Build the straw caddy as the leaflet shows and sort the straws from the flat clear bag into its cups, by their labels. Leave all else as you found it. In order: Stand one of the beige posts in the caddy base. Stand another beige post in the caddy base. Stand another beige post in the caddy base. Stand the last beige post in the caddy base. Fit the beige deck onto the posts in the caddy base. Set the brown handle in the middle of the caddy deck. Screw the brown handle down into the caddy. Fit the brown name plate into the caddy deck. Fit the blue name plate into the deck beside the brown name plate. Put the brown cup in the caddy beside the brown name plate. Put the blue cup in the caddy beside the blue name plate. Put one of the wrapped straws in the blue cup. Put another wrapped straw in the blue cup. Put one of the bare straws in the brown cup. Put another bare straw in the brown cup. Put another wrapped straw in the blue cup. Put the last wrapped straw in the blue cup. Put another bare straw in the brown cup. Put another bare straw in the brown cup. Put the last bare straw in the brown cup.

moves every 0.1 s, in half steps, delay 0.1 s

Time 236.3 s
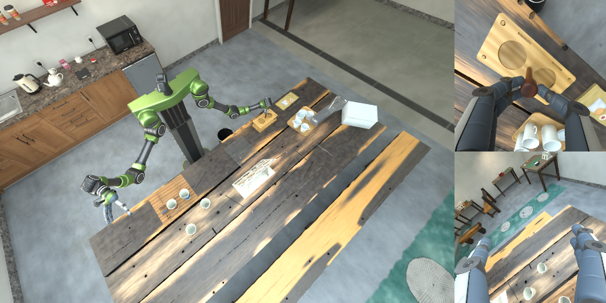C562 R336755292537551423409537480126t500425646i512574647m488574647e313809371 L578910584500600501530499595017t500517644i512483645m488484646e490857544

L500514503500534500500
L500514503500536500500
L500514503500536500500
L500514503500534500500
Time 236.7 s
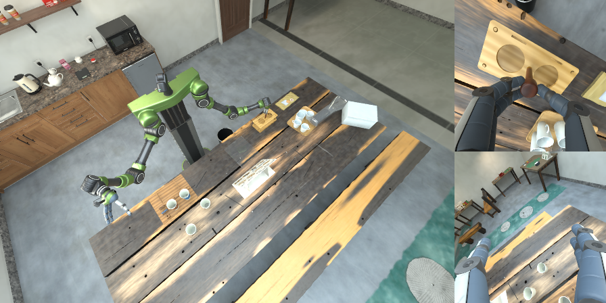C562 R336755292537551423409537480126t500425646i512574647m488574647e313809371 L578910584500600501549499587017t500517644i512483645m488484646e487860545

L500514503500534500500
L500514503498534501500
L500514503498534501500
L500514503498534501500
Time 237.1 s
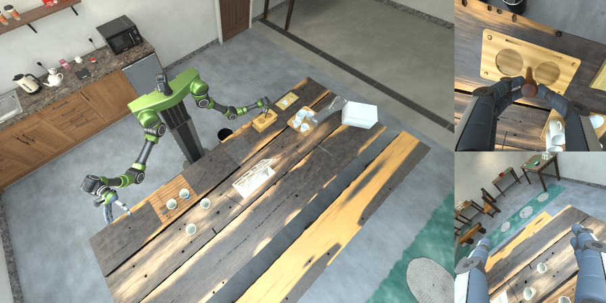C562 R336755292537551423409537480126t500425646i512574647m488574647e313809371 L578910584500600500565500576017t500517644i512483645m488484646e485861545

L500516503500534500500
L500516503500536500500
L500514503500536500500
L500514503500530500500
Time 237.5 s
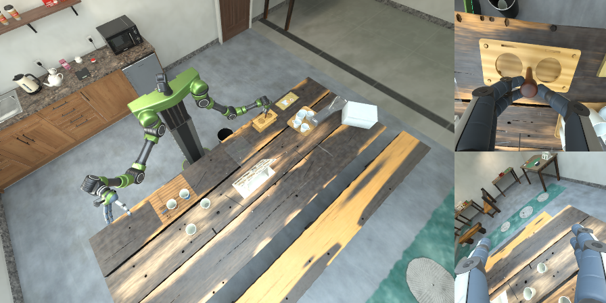C562 R336755292537551423409537480126t500425646i512574647m488574647e313809371 L579910583500600500578499563017t500517644i512483645m488484646e484862546

hold
hold
L500514503
hold
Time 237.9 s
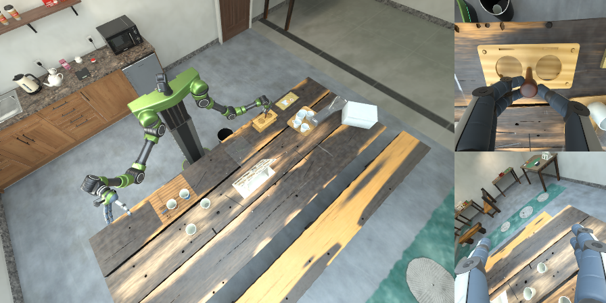C562 R336755292537551423409537480126t500425646i512574647m488574647e313809371 L579910583501600500584499554017t500517644i512483645m488484646e483863546

hold
L502502503t500489496i500509497m500510497
Lt500501500i500501500m500501500
Lt500501500i500499500m500499500
Lt500502500i500498500m500498500
Lt500503500i500497500m500497500
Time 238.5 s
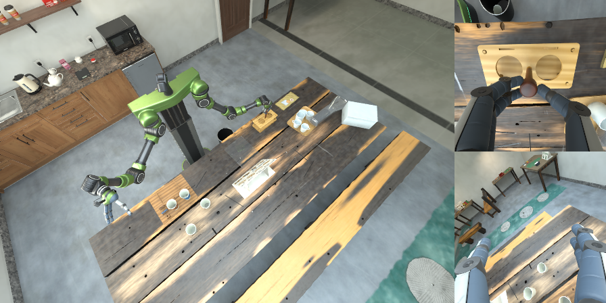C562 R337755292537551423409537480126t500425646i512574647m488574647e313809371 L579910583500600500584500554021t500519644i512481646m488482646e483863546

Lt500506500i500496500m500494500
Lt500505501i500495500m500493500
Lt500504501i500495500m500495500
Li500498501m500498500
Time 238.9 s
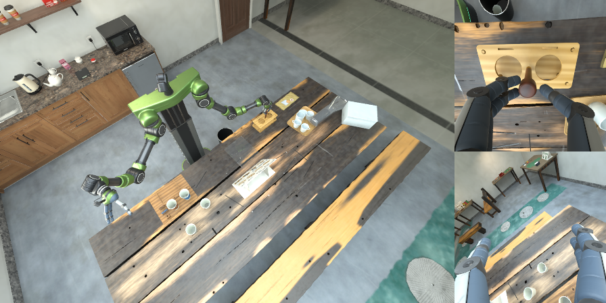C562 R337755293537551423409537480126t500425646i512574647m488574647e313809371 L579910584500600500584500554032t500524645i512476646m488475646e483863546

Lt500502500
hold
Lt500501500
L498502501500492500500
L497506502498480501500
L497506502500458503500
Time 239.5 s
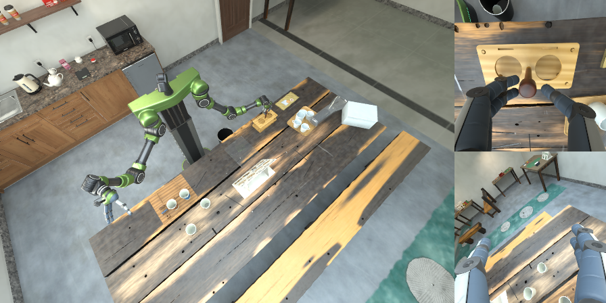C562 R337755293537551423409537480126t500425646i512574647m488574647e313809371 L579910584500600500584500555035t500526645i512474647m488474646e483863546

L497504502500434503500
L497502502501410502500
L497502502500392500500
L498498504502384499500
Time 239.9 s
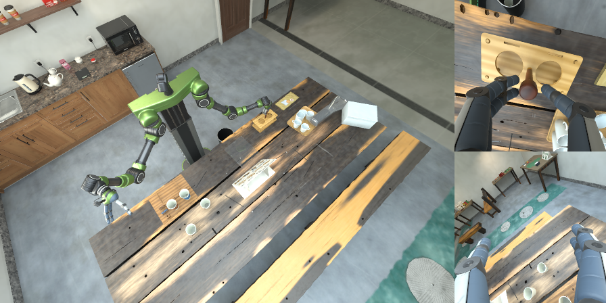C562 R337755293537551423409537480126t500425646i512574647m488574647e313809371 L578911584499600499563501577035t500527645i512474647m488474646e486861545

L500498503502382499500
L500498503503394500500
L498498504503412500500
L497498502503440500500
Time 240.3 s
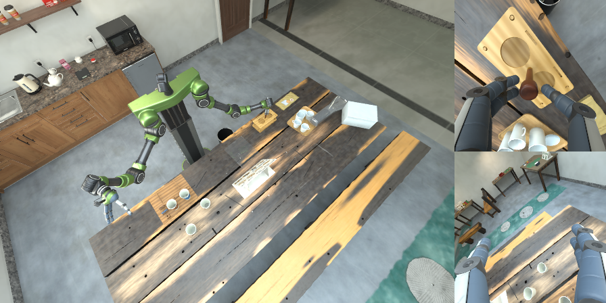C562 R337755293537551423409537480126t500425646i512574647m488574647e313809371 L578912584500600499512501599035t500527645i512474647m488474646e494853545

L497498502501466502500
hold
L498498501
hold
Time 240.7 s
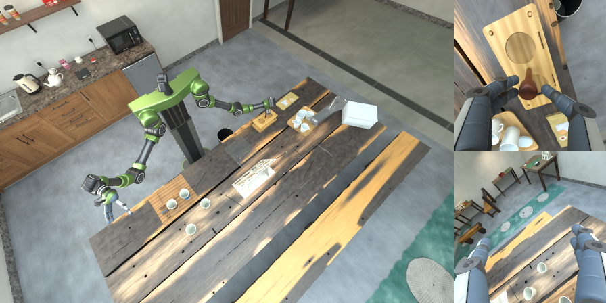C562 R337755293537551423409537480126t500425646i512574647m488574647e313809371 L578911584499600500478500598035t500527645i512474647m488474646e499848546

hold
L499492498
L499486498499500498500t500496500i500505499m500504500
L499486498i500506499m500505500
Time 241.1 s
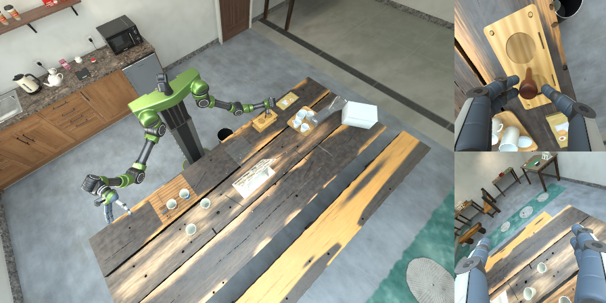C562 R337755293537551423409537480126t500425646i512574647m488574647e313809371 L578911584499600500478500598035t500526645i512474647m488474646e499848546

Lt500496500i500506500
Lt500496500i500504500m500505500
Lt500496500i500504500m500505500
Lt500496500i500505500m500505500
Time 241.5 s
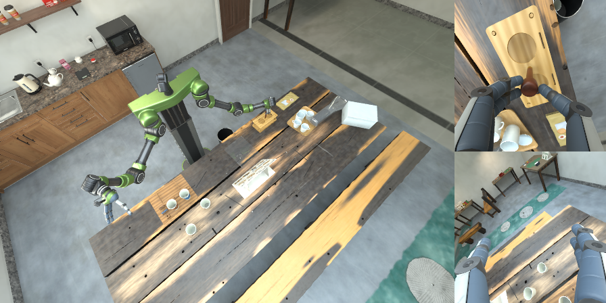C562 R337755293537551423409537480126t500425646i512574647m488574647e313809371 L578910584500600500478500598024t500521645i512481647m488480647e499848546

Lt500501500i500501500m500505500
Lt500499500m500501500
Lt500494498i500504498m500503498
Lt500489496i500508497m500506497
Lt500491497
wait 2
L498500501t500488495i500511496m500509497
L498504501502500499500t500485494i500513496m500512496
L498508501t500484494
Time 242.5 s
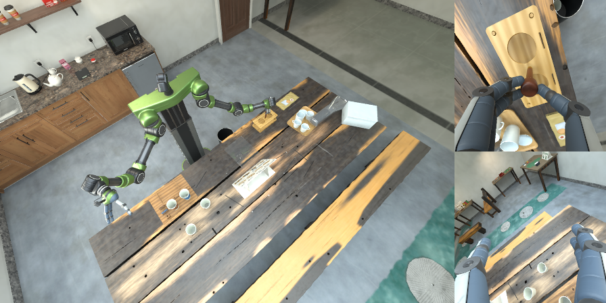C562 R337755293537551423409537480126t500425646i512574647m488574647e313809371 L578910584500600500478500598018t500518644i512483646m488484646e499848546

L498512501t500485494i500513495
L498516501500506500500t500483493i500515495m500513495
L498514501500516500500t500480492i500517494m500515495
L498512501500522500500t500478490i500518493m500516494
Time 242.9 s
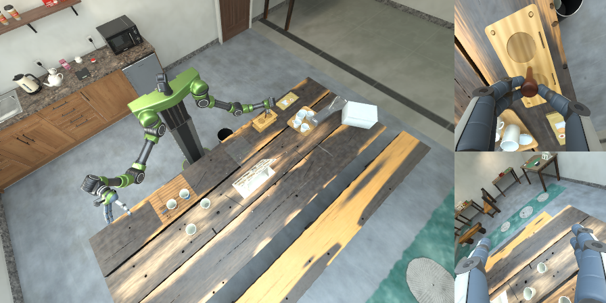C562 R337755292537551423409537480126t500425646i512574647m488574647e313809371 L578910584501600500479500598017t500518644i512483646m488484646e499848546

L498512501500522500500
L498514501500518500500
L498514501500514500500
L498514501500512500500
